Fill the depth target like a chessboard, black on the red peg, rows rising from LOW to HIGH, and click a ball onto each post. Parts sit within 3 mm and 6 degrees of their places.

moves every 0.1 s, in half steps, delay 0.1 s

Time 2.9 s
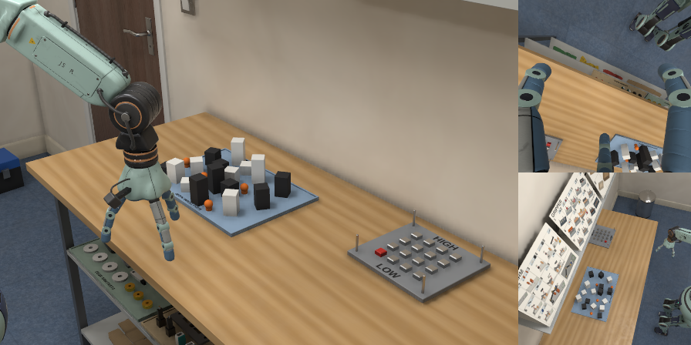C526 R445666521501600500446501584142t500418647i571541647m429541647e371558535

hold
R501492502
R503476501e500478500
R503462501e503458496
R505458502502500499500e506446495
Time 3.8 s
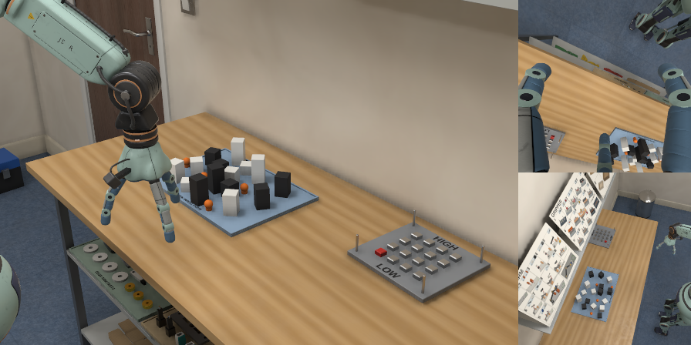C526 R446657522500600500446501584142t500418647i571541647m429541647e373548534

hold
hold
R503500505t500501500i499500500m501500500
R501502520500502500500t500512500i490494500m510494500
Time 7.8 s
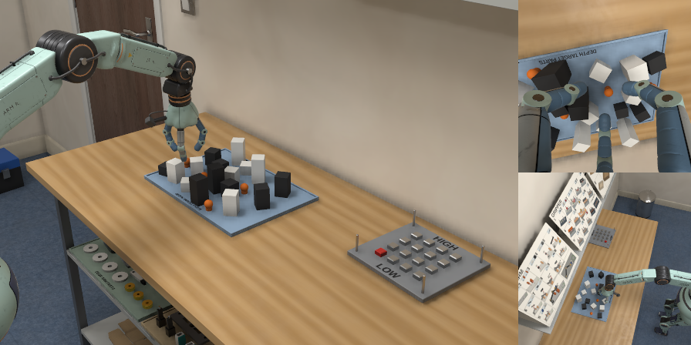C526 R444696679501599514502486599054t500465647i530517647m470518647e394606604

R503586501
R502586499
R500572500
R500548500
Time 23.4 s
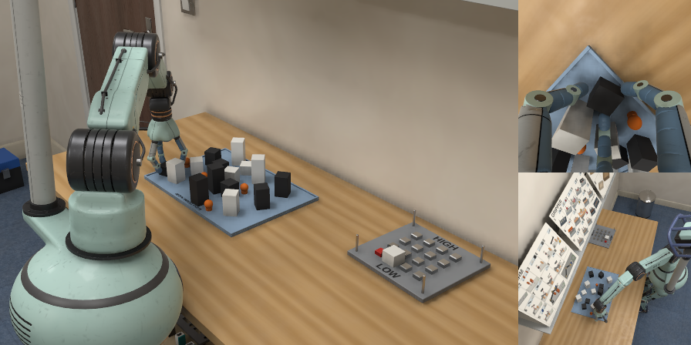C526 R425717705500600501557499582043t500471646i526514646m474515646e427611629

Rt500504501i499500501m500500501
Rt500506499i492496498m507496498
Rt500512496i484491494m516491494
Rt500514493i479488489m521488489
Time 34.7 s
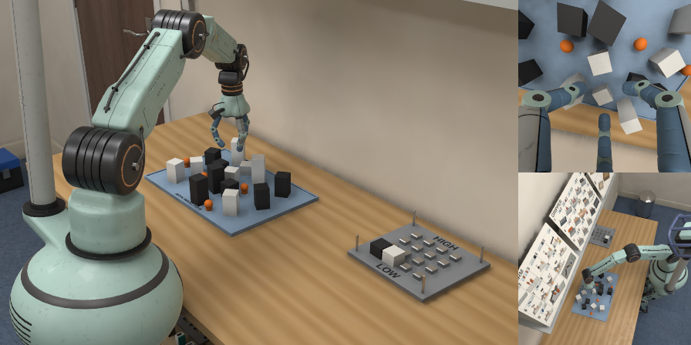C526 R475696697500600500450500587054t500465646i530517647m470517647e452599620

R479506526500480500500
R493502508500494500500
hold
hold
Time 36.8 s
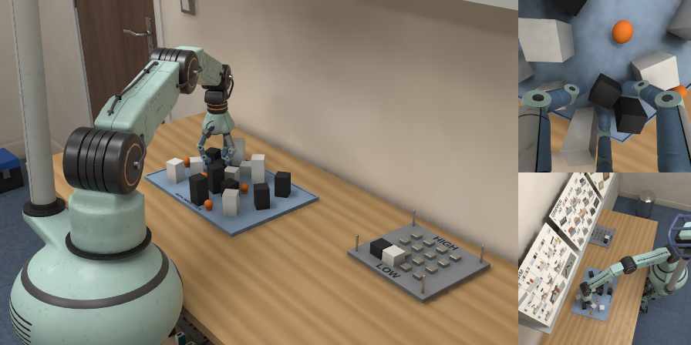C526 R465716708500600500433500574054t500465646i530517647m470517647e447623628

R500512500
hold
hold
Rt500506500i496497500m504498500
Rt500510500
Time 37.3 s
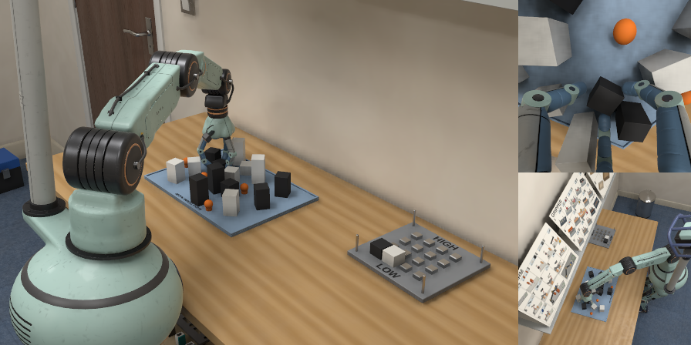C526 R465717708500600501433500574053t500465646i530517647m470517647e447623628

Rt500505500i496497500m504498500
Rt500504500i496498500m504498500
Ri496498500m504498500
Rt500502499i497499499m503499499
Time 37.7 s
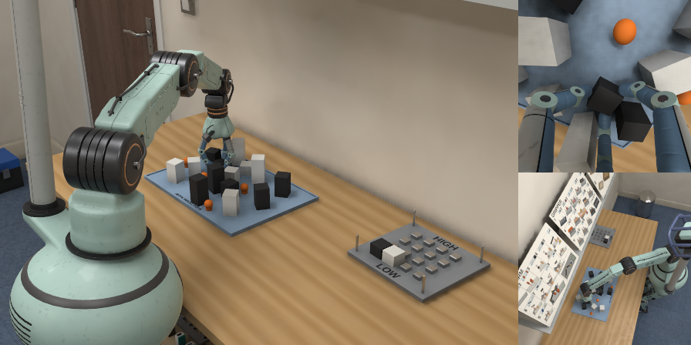C526 R465717708500600501433500574040t500474647i525514647m475515647e447623628

Rt500507497i490495496m509495496
Rt500513495i482490492m517490492
R500496500t500515494i479488490m521488490
R500480500i479489490
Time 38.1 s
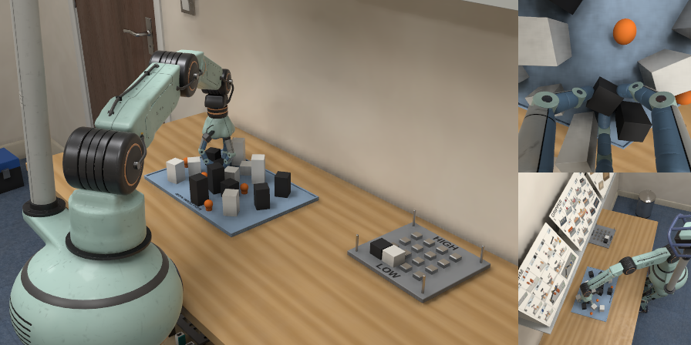C526 R465717708500600501433500574036t500476645i523513646m476513646e447623628

R502460499t500514494
R505434493m520490490
R513416482
R532420462
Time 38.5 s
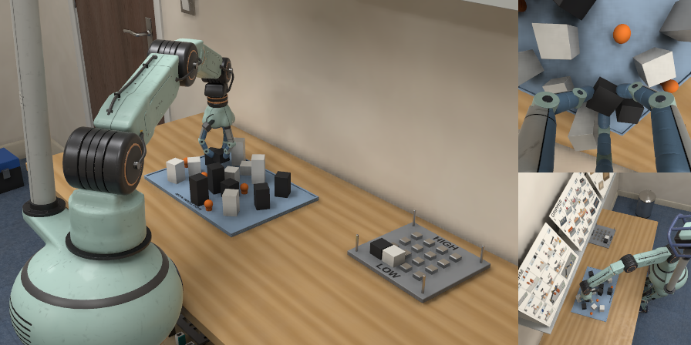C526 R467704706500600501433500574036t500476645i523512646m476513646e448612626

R550440439498502501500
R559462426
R566476421498502501500
R567488418
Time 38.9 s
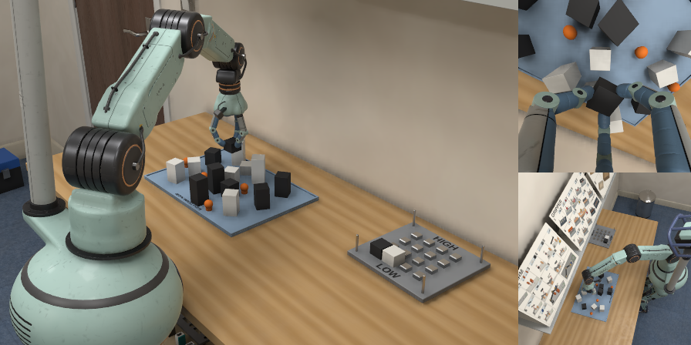C526 R479694691500600501434499575036t500476645i523512646m476513646e454594616

R567496418499502498500
R568500417499504498500
R567502418
R567504418498502501500
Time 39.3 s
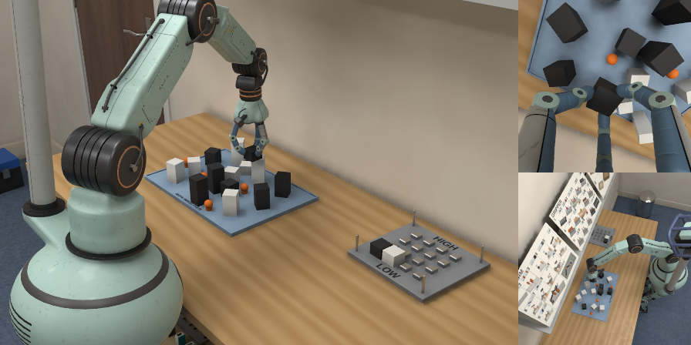C526 R494694673500600501435500576036t500476645i523512646m476513646e462584607

R568504417i479490490m521491491
R568504417500502500500
R567504418
R567504418
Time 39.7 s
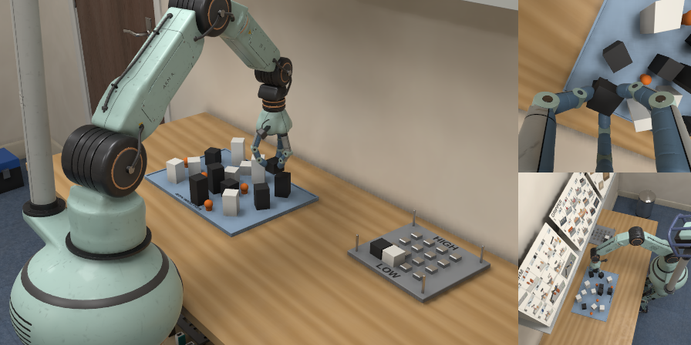C526 R509695655500600501436499577036t500476645i524512646m476513646e469579598

R565504419498502501500
R568504417
R567504420499502498500
R567504418499504498500
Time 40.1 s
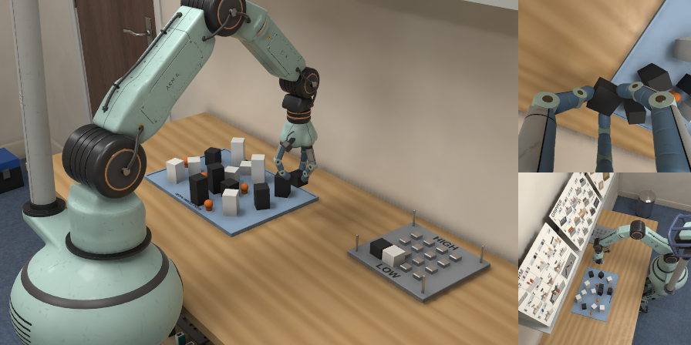C526 R524696637500600501437499578036t500476645i524513646m476513646e477577589

R567504418
R568504417
R568504417500502500500
R567504420
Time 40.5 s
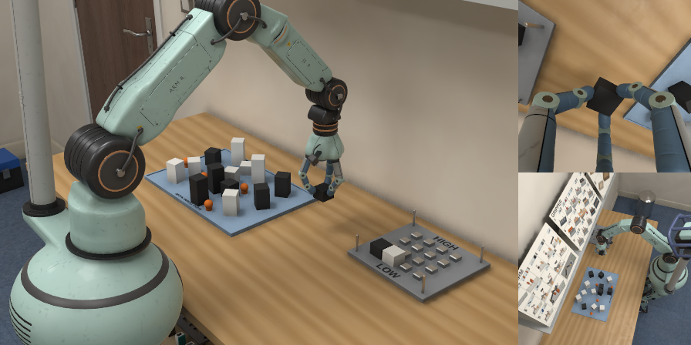C526 R539697619500600501439499579036t500476645i524513646m476513646e484578580

R567504420
R567504418497502499500
R567506418
R567506418500502500500i478491489
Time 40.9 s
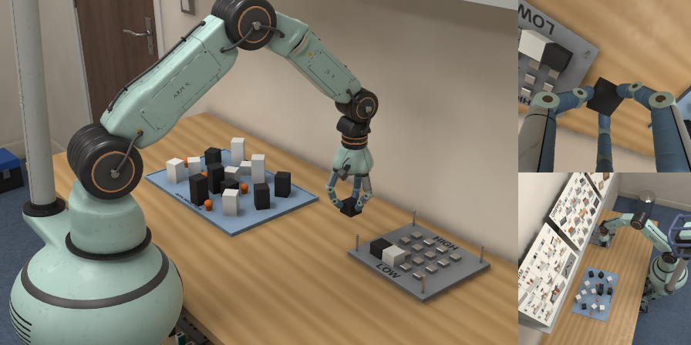C526 R554698600499600500440499580036t500476645i524513646m476513646e492581572

R568506417500504500500
R567508418
R566512421
R563514424499502498500
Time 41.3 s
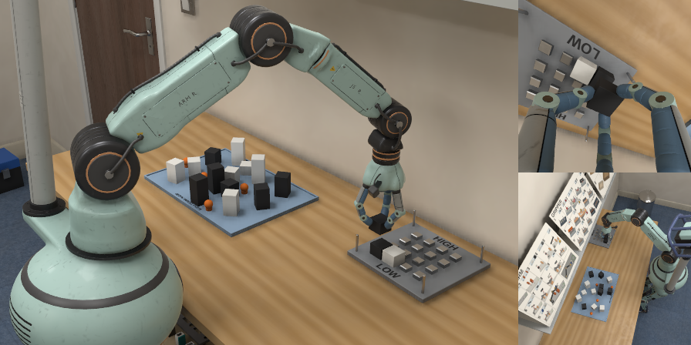C526 R568700582499600500441499581035t500477645i523513646m476513646e500587562

R558516431
R540512451
R524508472
R512504488
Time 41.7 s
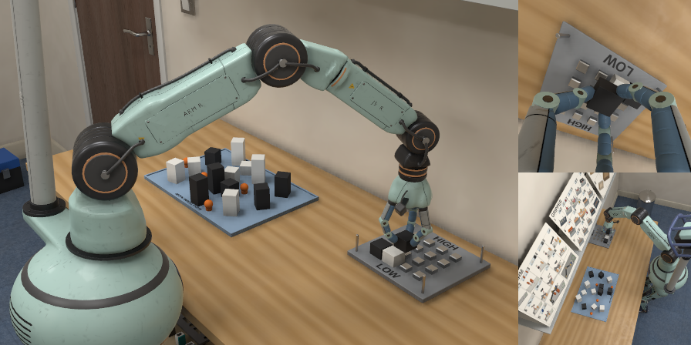C526 R578702571499600500442499581035t500477645i523513646m476513646e506594557

R503502496
hold
Rm522491490
R498502501
R498516501502500499500
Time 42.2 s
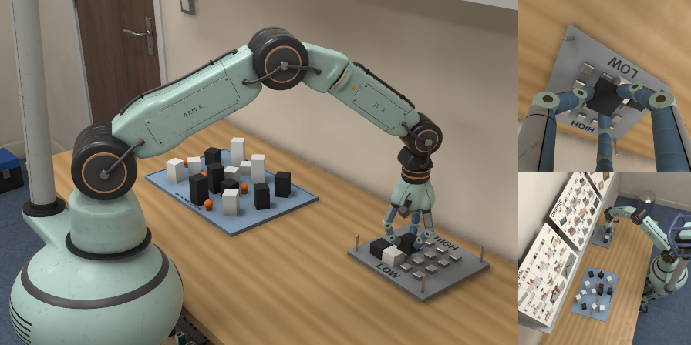C526 R578703571500600500442500581035t500477645i523513646m476513646e506594557

R496532500504498498500
R497542499
R500544500
R500538500
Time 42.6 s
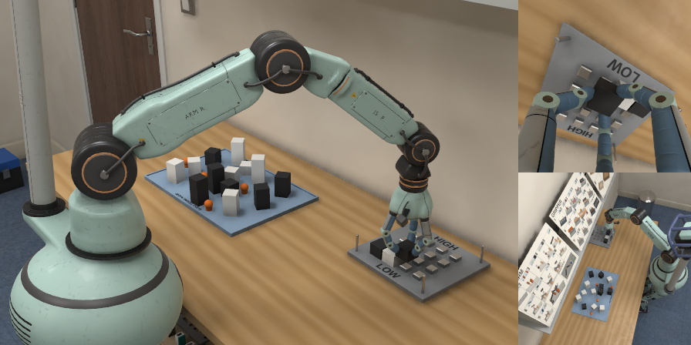C526 R578710571500600502441499581035t500477645i523513646m476513646e508598557

R500524500
R500518500
R500514500
R500508500
